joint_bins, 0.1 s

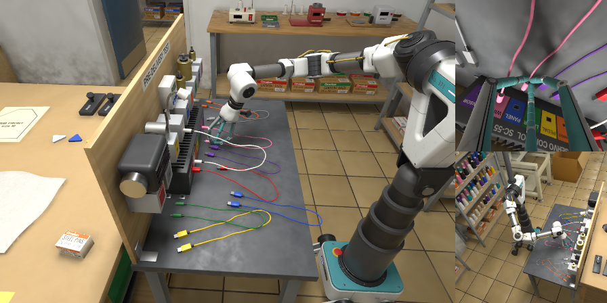R joints 51 51 -51 90 -128 77 127, 649 -299 12, 38 -5 -92, 12 99 0, 4, tips 0 -12 199, 2 2 200, -10 6 200. Torso joints 351. Base. Camera 561 629 740, 3 -77 -64, -100 -4 1

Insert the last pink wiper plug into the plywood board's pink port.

128 128 128 128 128 128 128 0 128 130 127 127 127 127 131 126 127 128 128 128 128
